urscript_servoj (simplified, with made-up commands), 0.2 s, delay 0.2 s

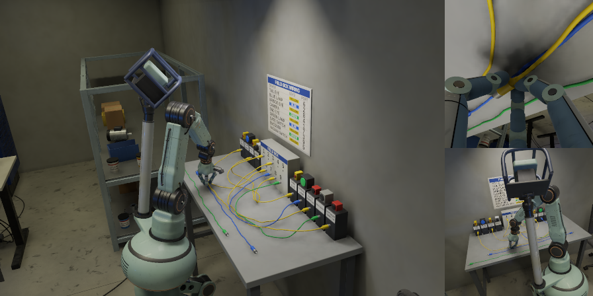R joints -38 -1 132 6 30 -154, 252 259 26, 3 25 -97, -99 -9 -6, 5, tips 0 -22 145, 2 0 146, -7 2 147. Torso joints 149. Base. Camera -453 -1409 937, 41 84 -37, 88 -46 -7
servoj([-0.6669, -0.0182, 2.3003, 0.1105, 0.5257, -2.6885])
rq_move(247)
set_thumb([0.000, -0.022, 0.145])
set_index([0.002, 0.000, 0.146])
set_middle([-0.007, 0.002, 0.147])
set_torso([0.149])
set_base([0.000, 0.000, 0.0000])

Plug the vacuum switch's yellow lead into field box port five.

servoj([-0.6225, -0.1395, 2.2689, 0.0737, 0.6550, -2.5677])
rq_move(213)
set_thumb([0.000, -0.002, 0.135])
set_index([-0.025, -0.014, 0.122])
set_middle([0.024, -0.014, 0.121])
set_base([0.000, 0.000, 0.0002])
